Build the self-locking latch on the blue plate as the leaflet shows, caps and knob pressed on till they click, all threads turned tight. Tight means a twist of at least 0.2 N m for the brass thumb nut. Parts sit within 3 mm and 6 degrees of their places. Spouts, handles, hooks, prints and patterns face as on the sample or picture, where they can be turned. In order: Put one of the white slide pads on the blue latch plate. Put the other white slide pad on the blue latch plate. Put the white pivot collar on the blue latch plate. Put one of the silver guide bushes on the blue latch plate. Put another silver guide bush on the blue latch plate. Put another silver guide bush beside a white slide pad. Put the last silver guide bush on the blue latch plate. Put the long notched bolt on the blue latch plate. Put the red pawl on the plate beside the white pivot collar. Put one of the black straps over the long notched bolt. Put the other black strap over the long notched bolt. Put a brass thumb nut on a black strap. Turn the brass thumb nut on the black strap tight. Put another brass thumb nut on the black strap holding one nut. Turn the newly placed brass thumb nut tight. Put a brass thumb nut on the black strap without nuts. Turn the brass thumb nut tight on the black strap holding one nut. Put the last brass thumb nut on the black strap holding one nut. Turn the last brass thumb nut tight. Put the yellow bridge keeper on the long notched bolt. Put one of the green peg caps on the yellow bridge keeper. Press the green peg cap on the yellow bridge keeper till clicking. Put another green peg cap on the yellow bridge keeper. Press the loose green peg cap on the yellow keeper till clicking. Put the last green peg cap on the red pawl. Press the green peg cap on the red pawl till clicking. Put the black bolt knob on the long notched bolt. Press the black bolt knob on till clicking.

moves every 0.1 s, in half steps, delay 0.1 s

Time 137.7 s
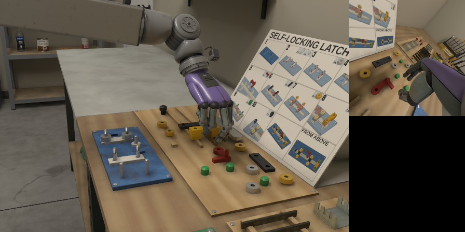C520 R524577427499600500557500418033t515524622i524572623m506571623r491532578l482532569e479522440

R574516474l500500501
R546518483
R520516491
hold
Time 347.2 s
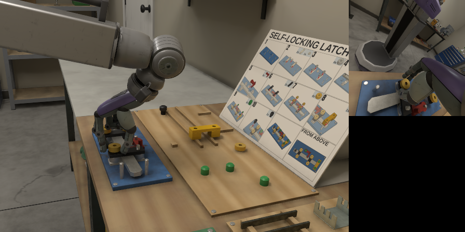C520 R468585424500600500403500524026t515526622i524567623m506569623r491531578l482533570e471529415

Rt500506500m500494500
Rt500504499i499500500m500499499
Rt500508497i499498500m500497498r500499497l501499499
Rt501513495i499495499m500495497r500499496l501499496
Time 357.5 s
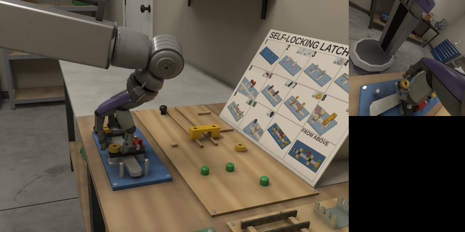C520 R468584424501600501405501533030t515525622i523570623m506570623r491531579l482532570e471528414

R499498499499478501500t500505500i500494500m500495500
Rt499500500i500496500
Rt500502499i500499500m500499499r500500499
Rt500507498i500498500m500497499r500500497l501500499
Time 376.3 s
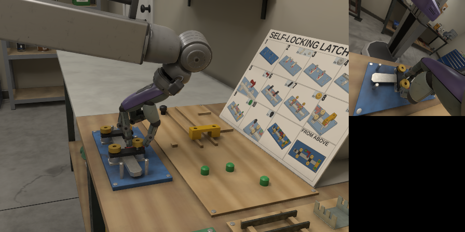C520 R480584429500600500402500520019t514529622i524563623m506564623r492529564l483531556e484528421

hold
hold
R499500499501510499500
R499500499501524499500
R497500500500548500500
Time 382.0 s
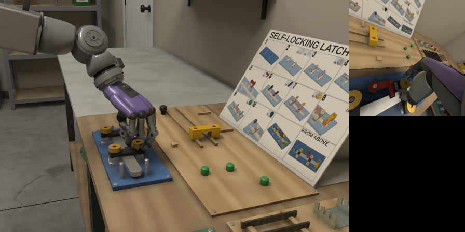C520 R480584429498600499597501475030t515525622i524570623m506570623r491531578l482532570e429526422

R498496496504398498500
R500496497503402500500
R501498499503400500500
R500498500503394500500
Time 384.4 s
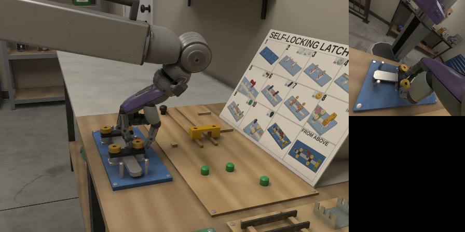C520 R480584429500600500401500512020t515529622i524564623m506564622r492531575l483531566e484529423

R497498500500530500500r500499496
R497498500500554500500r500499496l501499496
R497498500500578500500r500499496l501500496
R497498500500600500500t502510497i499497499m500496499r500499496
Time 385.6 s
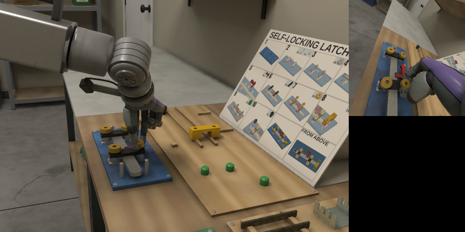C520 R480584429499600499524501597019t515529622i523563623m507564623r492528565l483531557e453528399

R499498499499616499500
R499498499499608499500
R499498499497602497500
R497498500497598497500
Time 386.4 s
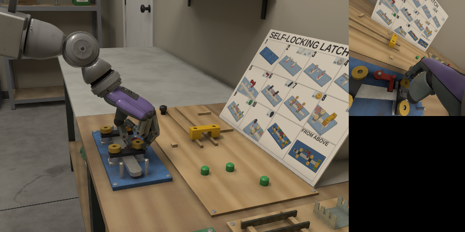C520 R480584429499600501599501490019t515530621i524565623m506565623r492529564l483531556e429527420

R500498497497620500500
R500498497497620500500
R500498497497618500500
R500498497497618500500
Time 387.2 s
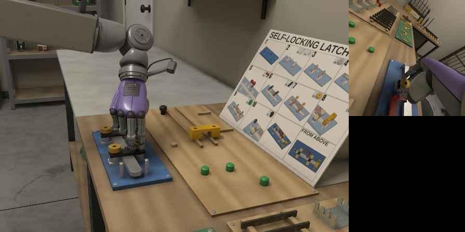C520 R480584429501600500479501402019t516529622i524563622m506564623r492529564l483531556e462528446

R497498497500600503500
R497498497499578501500t500506499i500498500m500498499
R497498497500554500500t500501500i500501500m500501500r500500501
R499498499500530500500t501500500r500500501
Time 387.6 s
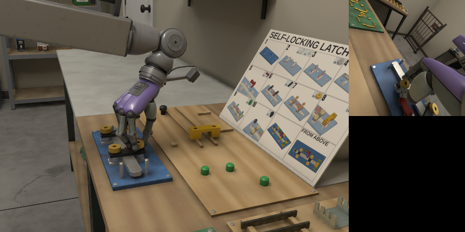C520 R480584429500600500429500429020t515529622i524563622m506563623r492529564l483531556e473529442

Rt501500500i500501500m500501500r500500499
R499498499501504501500t501500499i500501500m500501500r500500499
Rt500499499i500502500m500502500
Rt500498499i500503500m500503500
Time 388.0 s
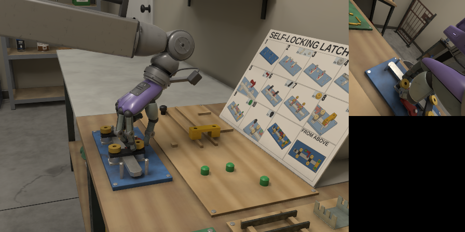C520 R480584429500600500420500440023t516527622i524565623m506565623r493529565l484531557e476529440

R499500499500498500500t500498500i500501500
R499500499500488500500
R499498499501476499500i500501500m500502500r499500503l500499504
R500498500501452499500i500502500l499500508
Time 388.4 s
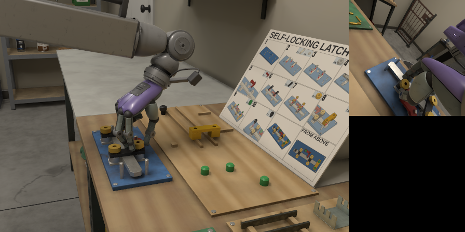C520 R480584429499600500422500438027t515525622i524566623m506568623r493529565l484531557e476529440

R499498499500430500500t500501500i500503500r499501509l499500507
R499498501499406499500l499502509
R497496500499392499500r500502506
R497496500499382499500r500501503l500501506
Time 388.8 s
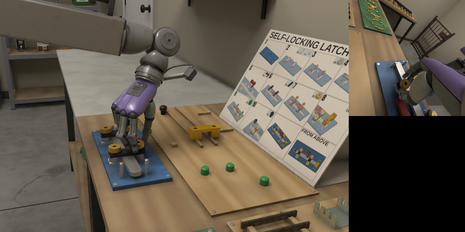C520 R480584429500600500463500407029t516525622i524569623m506569623r492530574l482531566e462528446

R499498499500380500500r500501503
R499498501501382499500l500501502
R497498500501382499500l500501502
R497496500500380497500
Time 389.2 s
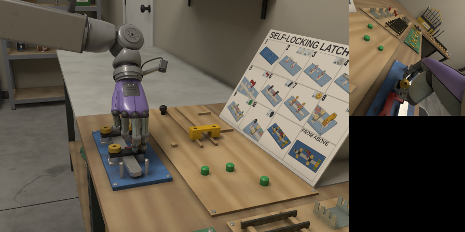C520 R480584429499600500531501405029t516525622i524569623m506569623r492531578l482532570e446528443

R497496497500380497500
R497496500501380499500
R497498497501384499500
R499498499503390497500
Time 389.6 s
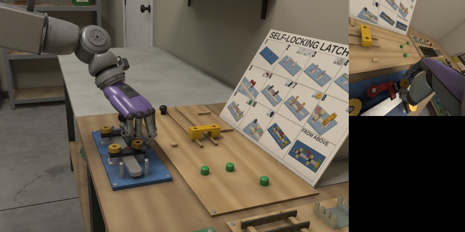C520 R480584429498600499590501456029t516525622i524569623m506569623r492531578l482532571e431527429

R499496499503396497500
R500496497504400498500
R500496497503402500500
R500498497503400500500
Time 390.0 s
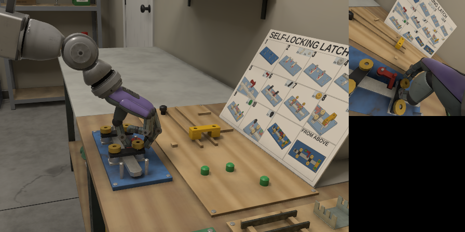C520 R480584429499600499594501533029t516526622i524569623m506569623r492531578l482532571e432527410

R499498499503392500500
R501498499503386500500
R501496499503380500500
R501498499504380501500
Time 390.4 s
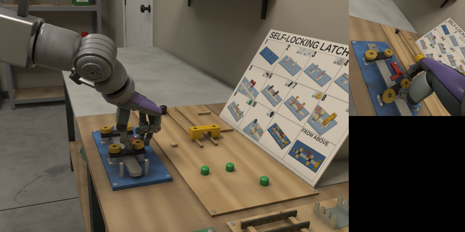C520 R480584429500600498549502587029t516526622i524569623m506569623r492531578l482532571e447527400

R499498499503382503500
R499498499501382501500
R499498499501380501500
R500500497500380503500
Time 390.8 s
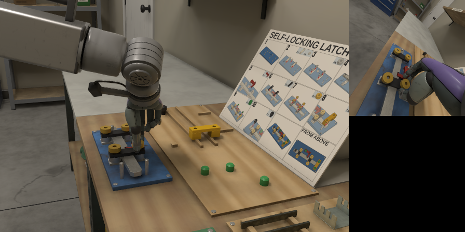C520 R480584429502600499472501596029t516526622i524569623m506569623r492531578l482532571e468528402

R500500497500382503500
R500498500500384503500
R500496500500396503500
R500496500499414501500t499502500m500498500
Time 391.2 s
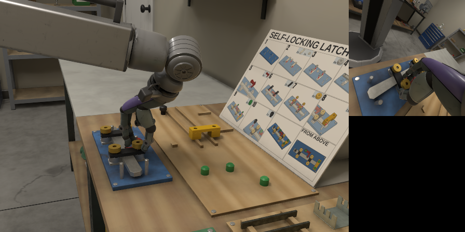C520 R480585429501600500417501556029t516526622i524569623m506569623r492531578l482532571e480529411

R500496500499438501500t499504500i500497500m500495500
R499498499499460501500i500493500
R499498499499482501500t500504500i500492500m501495500
Rt500499500i500497500m501495500
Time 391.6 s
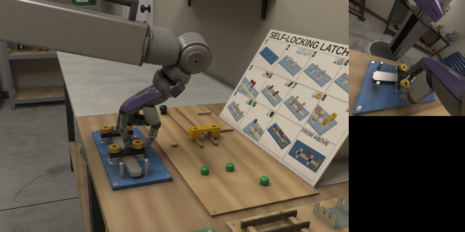C520 R480584429500600501401500513022t515528622i524565623m506565623r492531578l482532571e484529423

Ri500497500m501500500
Rt500505499i499500500m500498499r500500499l501500500
Rt501509498i499498500m499497498r500499496l501499497
R500498500500508500500m499496498l502499496
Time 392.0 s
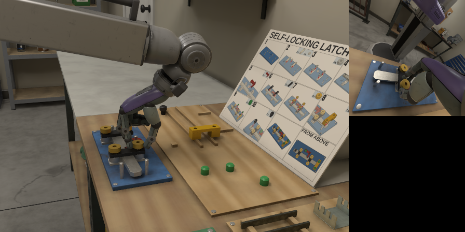C520 R480584429500600500401500512021t515528622i524563623m507565623r492531578l482532570e484529423

R497498500500518500500t501508498i500497499m499495498r500499496
R497498500500540500500r500499496l502500496
R497498500500564500500t500509497i500496499m500494498r500499496l502499496
R497498500500588500500t500510497r500499496
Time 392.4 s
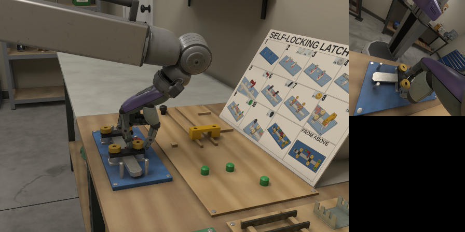C520 R480584429500600500404500530019t515529622i524563623m506564623r492530573l483531565e483529417

R497498500501604499500r500499496l501499496
R497498500501614499500t501510497i499496499m500494498r500499496l500499496
R497498500501618499500t501511497m500493498r500499496l500500497
R497498500501618499500t502512497i499495499r500499496l500500498
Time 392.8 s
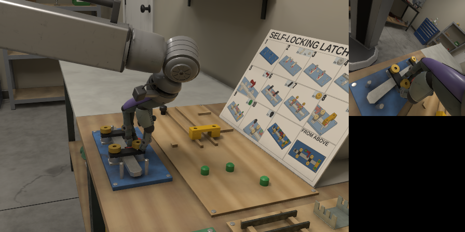C520 R480584429500600499438500578019t515529622i524562623m506564623r492529570l484530561e475529406

R499498499501618499500r500500496l501501498
R499498499501618499500m499492497
R499500499499620499500t502512496r500500497l500501499
R499500499499620499500
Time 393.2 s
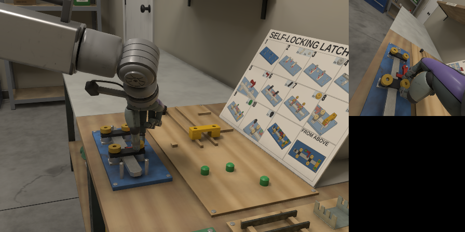C520 R480584429499600500522500598018t515530622i524562623m506564623r492528566l484531558e451528399

R499500499499618499500r499500497
R499500499498612496500
R499498499498606496500
R499498499497600497500
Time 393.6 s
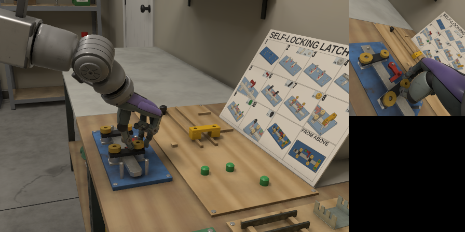C520 R480585429499600500584501554018t516530622i524563623m506564623r492528564l483531557e434527408

R499500499499598499500
R499500499499598499500
R499500499496604499500t500511497r500501498l501500500
R499500499496612499500
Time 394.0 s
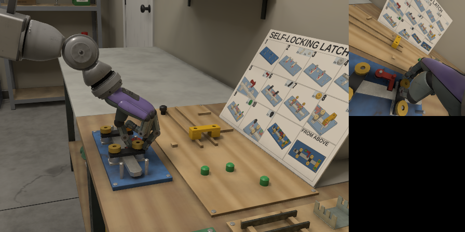C520 R480585429499600502600501500018t516530622i524563623m506564623r492528564l483531557e429527418

R500498497496618499500
R500498497497618500500
R498498496496618502500
R498500496497620503500
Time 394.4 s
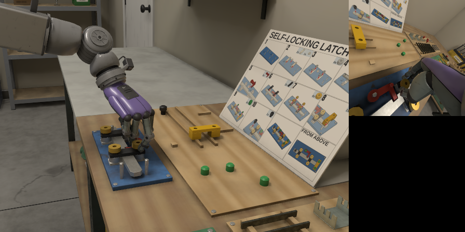C520 R480585429500600502573501431018t515530622i524563623m506564623r492529564l483531556e435528435

R497500497499620501500
R499498499499620501500
R497498497499618501500
R497500497499616501500
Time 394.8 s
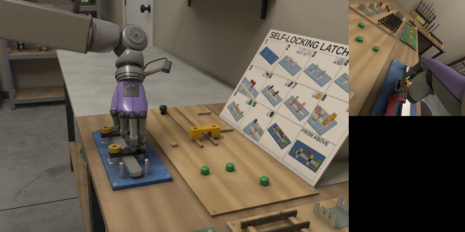C520 R480585429501600501491501400018t516530622i524563623m506564623r492529564l483531556e459528446

R497500497500606503500
R499498499500592503500t499510497i499496499m500495498r500500499
R499498499501568501500t500504499i500499500m500498500
R499498499500544500500t501500500i500501500m500501500r499500500
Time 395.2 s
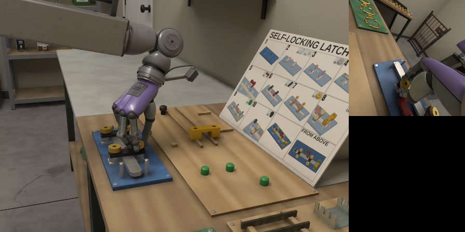C520 R480585429500600500435500424018t516529622i524562623m506564623r492529564l483531556e472529443

R497498500500522500500t501499500r499500500
Ri500501500m500501500r500500499
Rt500499500i500501500m500501500r500500499
Rt500498500i500503500m500503500
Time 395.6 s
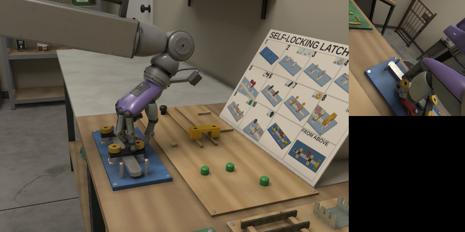C520 R480585429500600500420500440022t516528622i524564623m506565623r492529564l483531556e476529440

Rt500496500i500505500m500504500
Ri500504500
R499498499500494500500t500499500r500501505l500500502
R499498499500484500500t499500500i500501500r500501506l500500509
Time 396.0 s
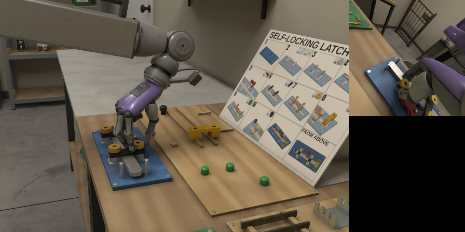C520 R480585429500600500421500439029t516524622i524568623m506569623r492529564l483531556e476529440

R499498499500464500500t499501500l500500507
R499498499500440500500r499502508l499501509
R499498499500418500500r499501507
R497498500501398499500i499501500r499501506
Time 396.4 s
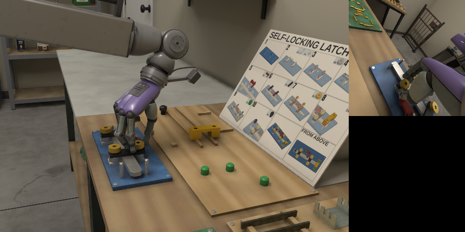C520 R480585429500600500436500423029t515525622i524569623m506570623r492530571l482531563e472529443

R497498500501386499500r500501503l500501502
R497496500499382499500l500501504
R497496500499382499500
R499498501500382497500
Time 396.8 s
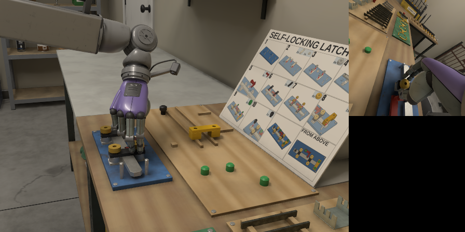C520 R480584429499600500512500401029t515525622i523570623m506570623r491531578l482532569e449528444

R499498499501380499500
R499498499501380499500
R496496499501380499500
R497498500501380499500
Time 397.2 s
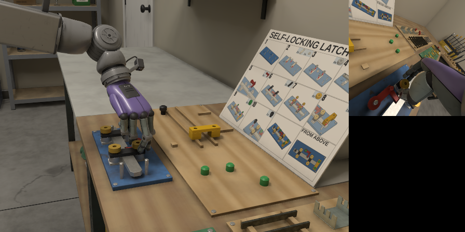C520 R480584429498600500572501431029t515525622i523570623m506570623r492532578l482532570e436527435

R497496497503384497500
R499496499503392497500
R498496496503400497500
R500498497501402499500
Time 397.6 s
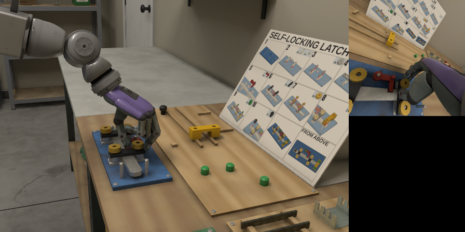C520 R480584429499600499600501501029t515525622i523570623m506570623r492532578l482532570e429527418

R500498497503402500500
R500498500503396500500
R500498500504388501500
R501496499504382501500
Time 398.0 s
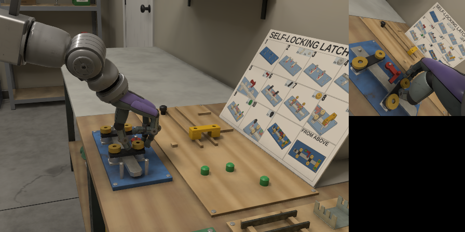C520 R479585429499600498578502562029t515525622i523570623m506570623r492532578l482532571e436527405

R501496499504380501500
R500498497503380500500
R499498499501380501500
R500498497503382503500
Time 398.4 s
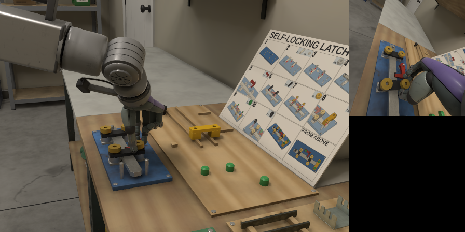C520 R480585429501600499511501599029t515525622i523570623m506570623r492532578l482532571e455528399

R500498497502382504500
R499500499500382503500
R500498500499380501500
R500498500500390503500
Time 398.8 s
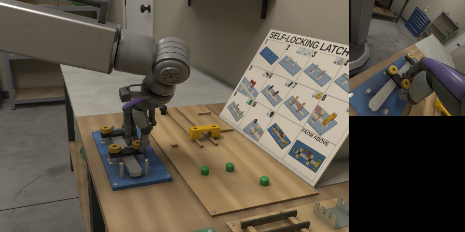C520 R480585429501600500430501571029t515525622i523570623m506570623r492532578l481532571e478529410

R500496500500402503500t500502500m500498500
R500496500499426501500t500505500i500496500m500495500
R499496499499450501500t500506500i500495500m500494500
R497498500499474501500t500506500i500495500m500494500
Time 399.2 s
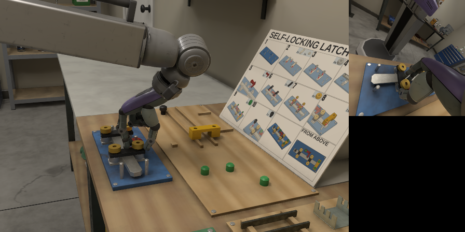C520 R480585429501600501403501524027t515527622i523569623m506568623r492532578l481532571e483529420

R499498499499488501500t500500499i500495500m500498500
Rt500503499i500499500m500498499
Rt500508497i500498499m500496498r500499498l501500499
Rt501513496i500496499m500493497r500499496l502499496
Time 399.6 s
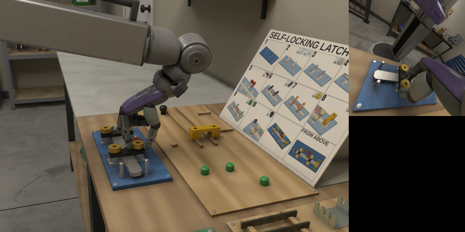C520 R480585429500600500401500511021t515528622i523564623m506565624r492532578l481532571e484529423

R497498500500504500500t501514496m500493497
R497498500500514500500m500493497r500499496l502499496
R497498500500528500500i499497499r500499496l502499496
R499498499500552500500r500499496l501499496
